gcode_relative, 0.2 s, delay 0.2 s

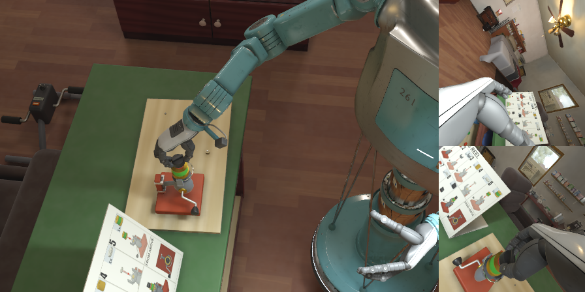R 537 -361 1006, 1 0 -100, 88 -48 1, 26, tips 15 26 124, 23 66 125, 6 67 125. L 379 115 1091, 63 -76 17, -76 -54 37, 96, tips 15 12 123, 21 -106 124, 4 -106 125. Camera 854 301 2159, -31 -45 -84, -78 63 -6

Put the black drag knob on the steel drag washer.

T1 G91 G1 X0.4 Y0.2 Z0.0 A0.0 B0.0 C0.0 S32.6
T1 M100 (thumb) 0.1 -2.1 0.2
T1 M100 (index) 0.1 2.4 0.2
T1 M100 (middle) 0.0 2.4 0.1
